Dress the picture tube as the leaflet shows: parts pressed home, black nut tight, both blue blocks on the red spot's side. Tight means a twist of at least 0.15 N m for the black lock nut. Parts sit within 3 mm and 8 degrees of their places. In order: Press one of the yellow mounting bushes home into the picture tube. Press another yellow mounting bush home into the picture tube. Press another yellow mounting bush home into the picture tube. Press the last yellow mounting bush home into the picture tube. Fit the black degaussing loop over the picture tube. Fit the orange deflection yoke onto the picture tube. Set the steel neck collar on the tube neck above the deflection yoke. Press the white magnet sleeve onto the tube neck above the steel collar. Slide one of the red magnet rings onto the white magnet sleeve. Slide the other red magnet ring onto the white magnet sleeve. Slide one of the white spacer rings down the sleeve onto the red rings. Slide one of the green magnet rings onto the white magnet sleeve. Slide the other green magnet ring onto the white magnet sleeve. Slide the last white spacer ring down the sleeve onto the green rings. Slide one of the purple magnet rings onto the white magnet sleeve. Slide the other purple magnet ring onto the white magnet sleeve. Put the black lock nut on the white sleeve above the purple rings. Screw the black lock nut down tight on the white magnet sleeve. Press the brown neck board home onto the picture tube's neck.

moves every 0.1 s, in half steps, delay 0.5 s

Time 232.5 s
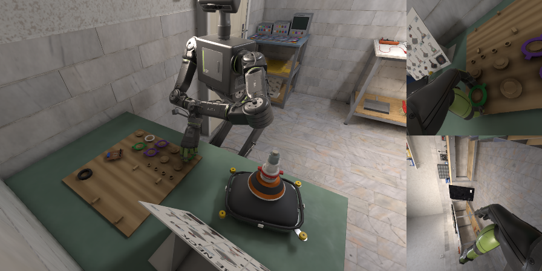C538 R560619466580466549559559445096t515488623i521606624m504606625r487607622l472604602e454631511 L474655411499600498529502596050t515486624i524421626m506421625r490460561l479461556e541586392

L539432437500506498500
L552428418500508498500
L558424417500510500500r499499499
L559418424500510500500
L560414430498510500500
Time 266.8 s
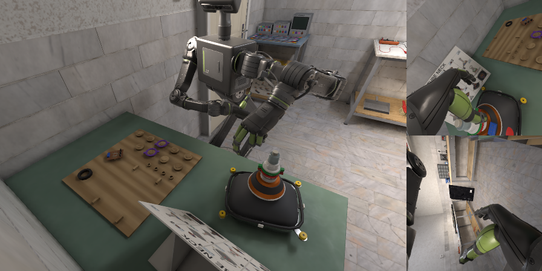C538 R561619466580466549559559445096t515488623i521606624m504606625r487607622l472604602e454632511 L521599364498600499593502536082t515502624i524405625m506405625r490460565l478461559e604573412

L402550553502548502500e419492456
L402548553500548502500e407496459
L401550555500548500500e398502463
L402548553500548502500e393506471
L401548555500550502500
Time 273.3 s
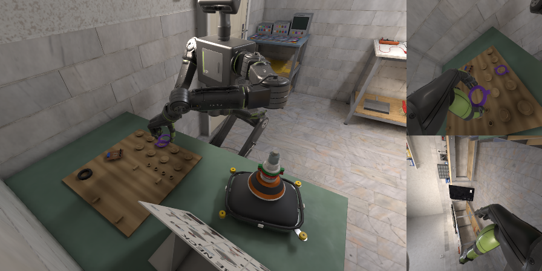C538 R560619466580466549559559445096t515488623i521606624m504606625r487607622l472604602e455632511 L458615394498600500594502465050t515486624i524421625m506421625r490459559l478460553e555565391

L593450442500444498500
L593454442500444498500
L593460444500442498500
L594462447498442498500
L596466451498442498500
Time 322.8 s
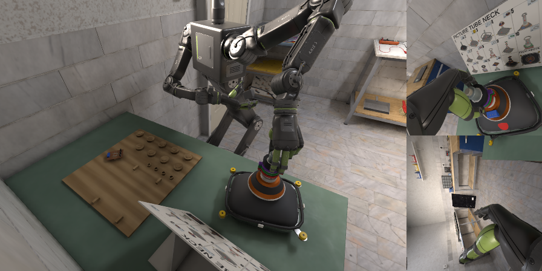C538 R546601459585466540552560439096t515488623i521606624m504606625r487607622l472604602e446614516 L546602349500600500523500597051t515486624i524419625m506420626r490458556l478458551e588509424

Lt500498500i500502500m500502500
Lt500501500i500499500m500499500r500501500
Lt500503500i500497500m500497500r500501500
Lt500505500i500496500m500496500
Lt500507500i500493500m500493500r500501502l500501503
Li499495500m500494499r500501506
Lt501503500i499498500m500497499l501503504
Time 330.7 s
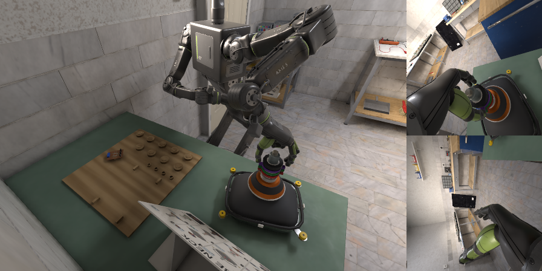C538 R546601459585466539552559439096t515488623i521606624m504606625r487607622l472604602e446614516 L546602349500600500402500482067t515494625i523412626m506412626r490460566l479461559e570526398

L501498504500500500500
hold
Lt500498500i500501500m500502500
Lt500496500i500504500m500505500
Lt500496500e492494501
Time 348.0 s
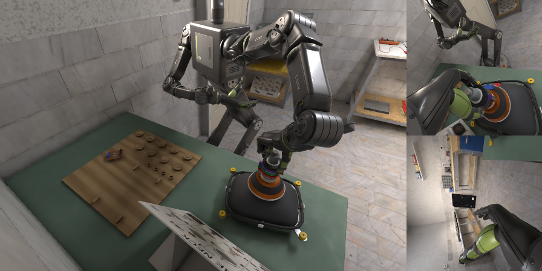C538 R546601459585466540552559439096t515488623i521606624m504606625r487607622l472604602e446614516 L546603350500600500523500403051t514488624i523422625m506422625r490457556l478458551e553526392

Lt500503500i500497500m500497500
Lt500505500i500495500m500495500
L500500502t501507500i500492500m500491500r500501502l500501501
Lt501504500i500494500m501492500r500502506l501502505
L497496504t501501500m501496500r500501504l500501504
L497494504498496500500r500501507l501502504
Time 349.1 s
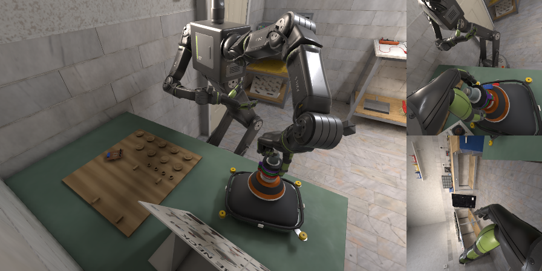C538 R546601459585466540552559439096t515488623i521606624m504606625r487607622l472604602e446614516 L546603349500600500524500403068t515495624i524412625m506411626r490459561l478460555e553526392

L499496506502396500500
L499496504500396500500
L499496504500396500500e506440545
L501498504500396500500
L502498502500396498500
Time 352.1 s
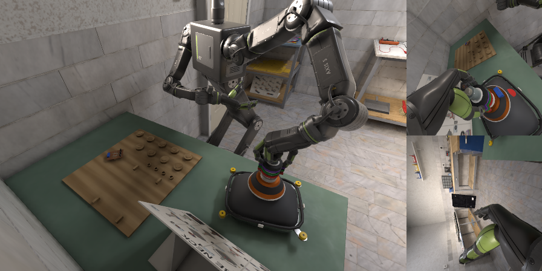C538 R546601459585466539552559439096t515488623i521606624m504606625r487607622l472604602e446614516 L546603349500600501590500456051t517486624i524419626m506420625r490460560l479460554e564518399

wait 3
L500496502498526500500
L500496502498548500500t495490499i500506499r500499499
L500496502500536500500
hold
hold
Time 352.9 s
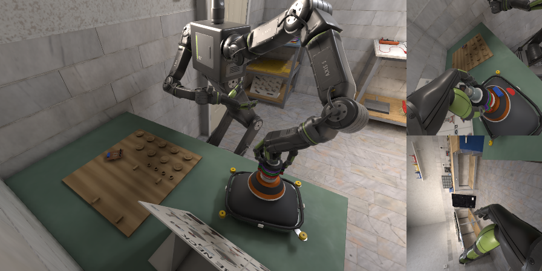C538 R546601459585466540552559439096t515488623i521606624m504606625r487607622l472604602e446614516 L546602349500600501589500455051t516486624i523419626m506420625r490458556l478458551e564518399

hold
L499496504500526500500e484516488
L499496504500548500500
L499496504500536500500
hold
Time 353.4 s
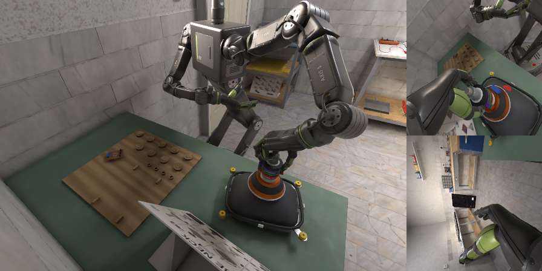C538 R546601459585466540552559439096t515488623i521606624m504606625r487607622l472604602e446614516 L546602349500600500577500436051t516486625i524419625m506420625r490457556l478458551e562521397

hold
hold
L503498505500528500500
L503498505500548500500
L503498505500536500500
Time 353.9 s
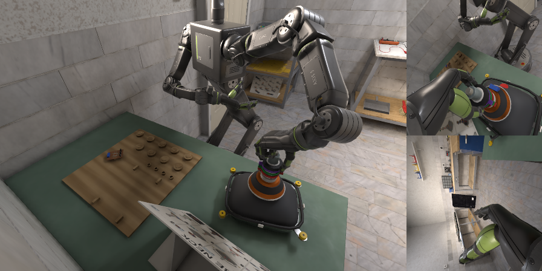C538 R546601459585466539552559439096t515488623i521606624m504606625r487607622l472604602e446614516 L545602349500600500561500421050t514485625i524419625m506422625r490457556l478458551e559524394

hold
Li500508500m502503500
hold
L507498507500506498500
L505498507498526498500
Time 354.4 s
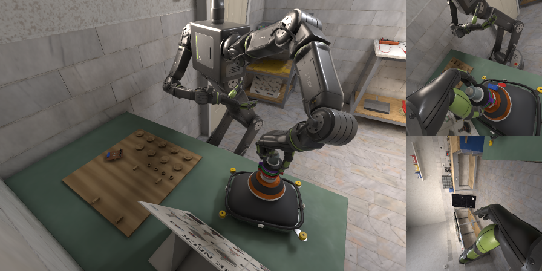C538 R546601459585466539552559439096t515488623i521606624m504606625r487607622l472604602e446614516 L545602349500600500544501410050t514485625i523419625m505422625r490457556l478458551e556526393

L505498505498542500500
L505498505500532500500
L505498505500514498500
hold
hold
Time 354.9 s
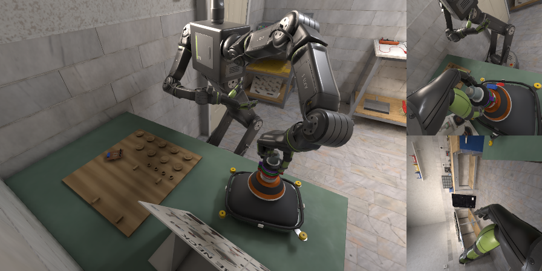C538 R546601459585466540552559439096t515488623i521606624m504606625r487607622l472604602e446614516 L545602349500600500539501408051t514485625i523418626m506421626r490457556l478458551e555526392

L509500505t500494499i501506499m501503499
Lt500498500i500502500m500501500
Lt500501500i500499500m500499500
L507492505t500503500i500497500m500497500
L506468503t501505500i500495500m500496500
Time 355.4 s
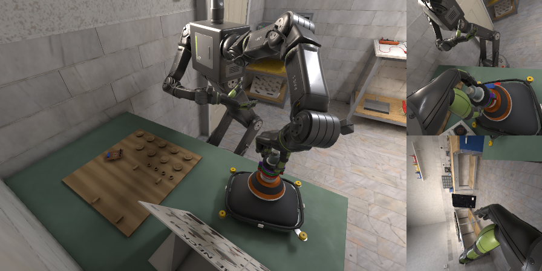C538 R546601459585466539552559439096t515488623i521606624m504606625r487607622l472604602e446614516 L545602349500600500522500402050t512485624i523418626m506421626r490457556l478458551e553526392

L499440506t503518500i500484500m500483499r500500503l500501502
L480418515500496500500t503516500i501488500r500501504l501502505e491454521
L457410530500490500500m501490499r500502507l500501504
L431426545500482500500t501502500r500501504
L413450556500476500500r500499503l500500502
L407464560500474500500r500500502
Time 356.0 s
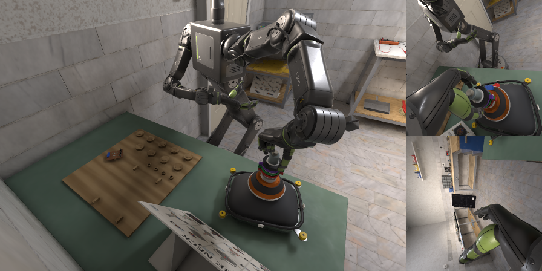C538 R546601459585466540552560439096t515488623i521606624m504606625r487607622l472604602e446614516 L546594349500600500522500402076t513498625i523406626m506408626r490458557l478459552e554523393

L409472558502474500500r500500502e500462530
L427482548502478500500l500500502e515482520
L447488535500484502500r500500502e519494511
L471492520e514500504
Lr500501501l501500501
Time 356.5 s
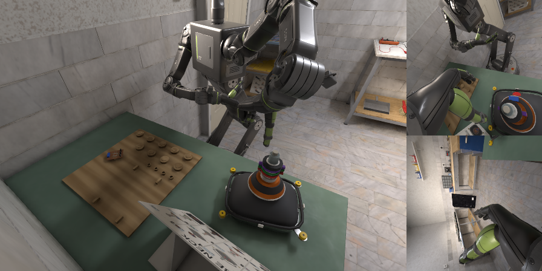C538 R546601459585466540552559439096t515488623i521606624m504606625r487607622l472604602e446614516 L524578362501600500540499408085t515503625i524403626m507403625r490459564l478460557e551505403

hold
Ll501501501
hold
hold
L501498504
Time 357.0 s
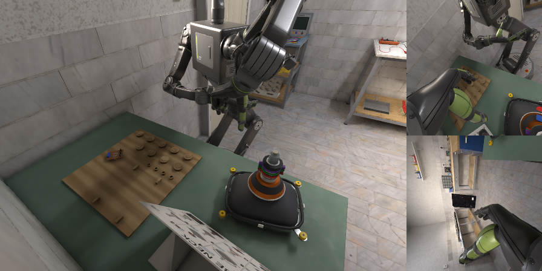C538 R546601459585466540552559439096t515488623i521606624m504606625r487607622l472604602e446614516 L514576368500600500548500412085t515503625i524403626m507403625r490459566l478460559e553502407

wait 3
L502498502
L502498502500498502500
L502500502499496504500
L500502500499492506500
L498502500499488510500
L498502498498484514500
L498506498498482516500
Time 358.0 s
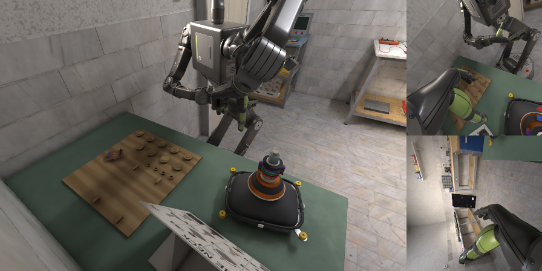C538 R546601459585466540552559439096t515488623i521606624m504606625r487607622l472604602e446614516 L514577368499600500549500413085t515503625i524403626m507403625r490460566l479461560e554502407

L495508495497480520500
L493508495497476522500e548522503
L491508495499472524500e552528503
L487510492503470525500e550532503
L481510493504470527500e550536503
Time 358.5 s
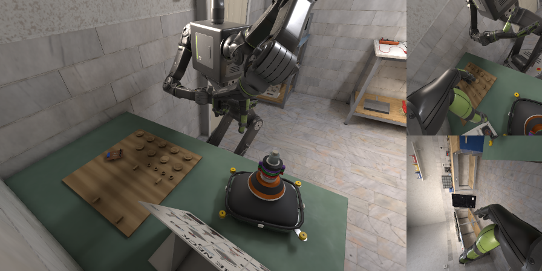C538 R546601459585466540552559439096t515488623i521606624m504606625r487607622l472604602e446614516 L513579366487599498560506420085t515503625i524403626m507403625r490460566l479461560e560504408

L475512492506468527500e550542501
L471512494508466527500e548548501
L464512495510466530500e546552500
L458510496514466530500e541556498
L452510499518466529500e535560495
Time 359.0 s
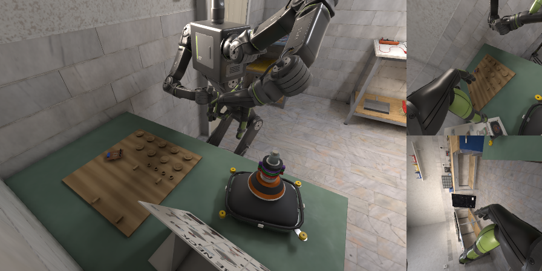C538 R546601459585466540552559439096t515488623i521606624m504606625r487607622l472604602e446614516 L509582364468594493575521437085t515503625i524403626m507403625r490460566l479461560e573511409

L445510502520468527500e529566492
L438506507523470525500e520566489
L434504513527472524500e510564485
L428502520529476520500e503564482
L424498526530480516500e497558481
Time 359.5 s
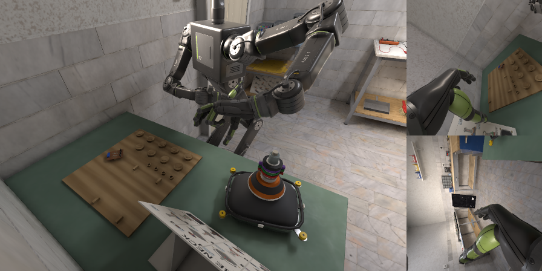C538 R546601459585466540552559439096t515488623i521606624m504606625r487607622l472604602e446614516 L498585362446584490581549468085t515503625i524403626m507403625r490460566l479461560e585525409

L421496533530484514500e489558478
L421494543531488510500e483550477
L422488550529490508500e475544474
L423488556528494504500e469534473
L426484564524498499500e465526473
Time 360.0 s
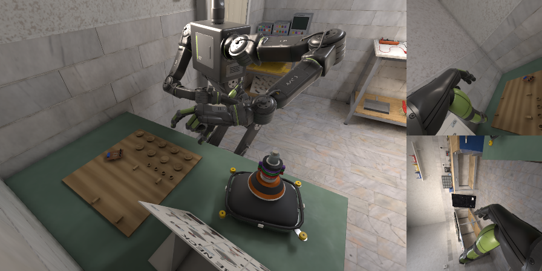C538 R546601459585466540552559439096t515488623i521606624m504606625r487607622l472604602e446614516 L476587366431572497572569507085t515503625i524403626m507403625r490460566l479461560e587542404

L434484569523500495500
L444484571521500493500
L451484572518502490500
L460486571514504490500e465504479
Re504496501 L468488570510504487500e464488483
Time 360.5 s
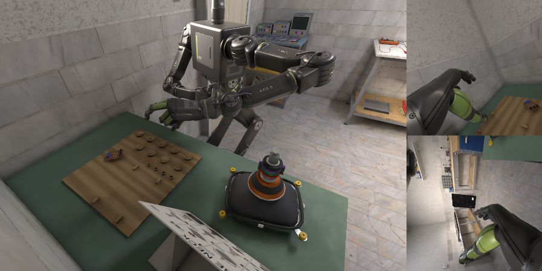C538 R546601459585466540552559439096t515488623i521606624m504606625r487607622l472604602e446614516 L457585380428569510568567528085t515503625i524403626m507403625r490460566l479461560e579553397

L474490567508504485500e466482485
Re497498494 L480492570506504483500e464480485
L487494561502504484500e469482490
L495496550500504486500e479484493
L498496544500504488500e477482495
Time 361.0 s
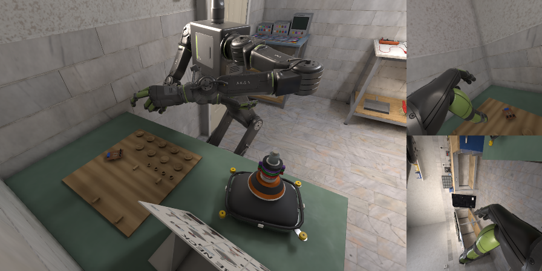C538 R546601459585466540552559439096t515488623i521606624m504606625r487607622l472604602e446614516 L444582398435572522574556537085t515503625i524403626m507403625r490460566l479461560e569555392

L501498536498502488500e480486495
L502500531497502490500e486488496
L503498525499500492500e488488498
L503498521499500494500e492490499
L502498514499500496500e496492499
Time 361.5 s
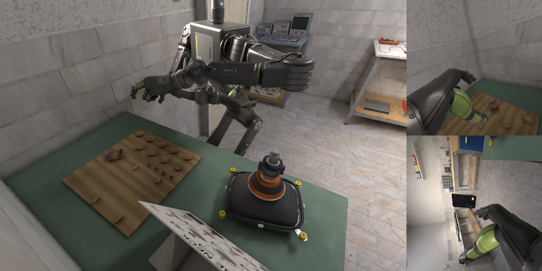C538 R546601459585466540552559439096t515488623i521606624m504606625r487607622l472604602e446614516 L442581414447581527583543535085t515503625i524403626m507403625r490460566l479461560e561550389

L503498508
hold
hold
L495502503498500498500t500502500i500498500m500498500
L472518500495500493500t500503500
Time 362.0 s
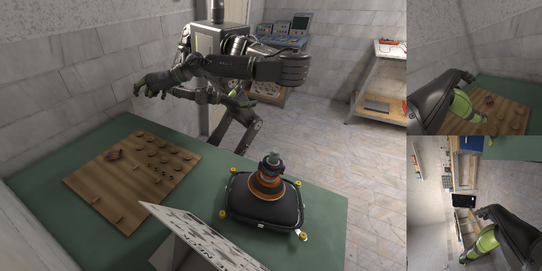C538 R546601459585466540552559439096t515488623i521606624m504606625r487607622l472604602e446614516 L442581419453584526586538535085t515503625i524403626m507403625r490460566l479461560e557547388

L446536496494500487500
L420558495491500481500
L404572493487500476500
L398578492488500474500e360486506
L398580492487500476500e360488521
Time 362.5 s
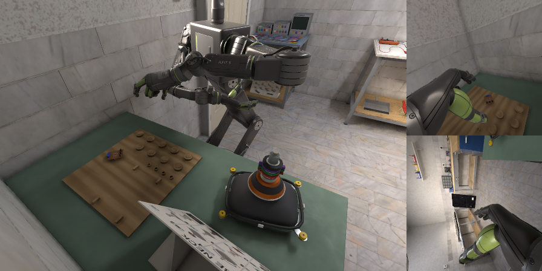C538 R546601459585466540552559439096t515488623i521606624m504606625r487607622l472604602e446614516 L439584419456586524587535534090t514506625i524401626m507401625r490460566l479461560e554546387

L400582492485500478500
L404586493485502478500
L408590493485502478500
L412596492485502480500e382540562
L420602493486504482500e391556569
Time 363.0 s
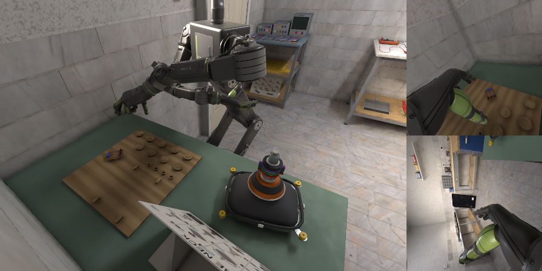C538 R546601459585466540552559439096t515488623i521606624m504606625r487607622l472604602e446614516 L413606416477596514594518530090t514506625i524401626m507401625r490460566l479461560e519542388

L434600495490504486500e414570569
L458586498493502491500
L480564499
L494534497496500499500
hold
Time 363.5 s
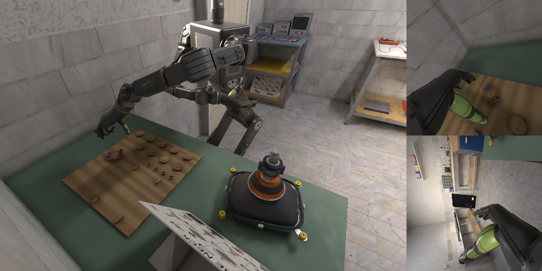C538 R546601459585466540552559439096t515488623i521606624m504606625r487607622l472604602e446614515 L392630414496600503596503526090t514506625i524401626m507401625r490460566l479461560e486550403

L500496502
hold
hold
hold
L499508506t501496500i500504500m500506500
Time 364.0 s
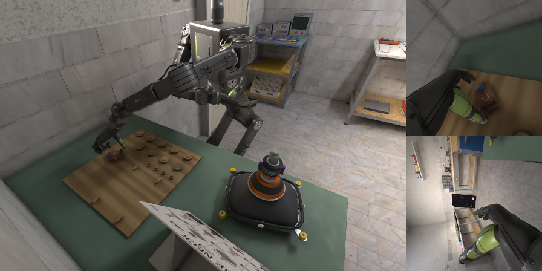C538 R546601459585466540552559439096t515488623i521606624m504606625r487607622l472604602e446614515 L386645413501600500597499525090t514506625i524401626m507401625r490460566l479461560e477562412

L497520510
L497524510i500504500e499532510
L499524506t500497500i500502500
L499526504m500502500l500500499
L499522504i500501500m500500501l500500499
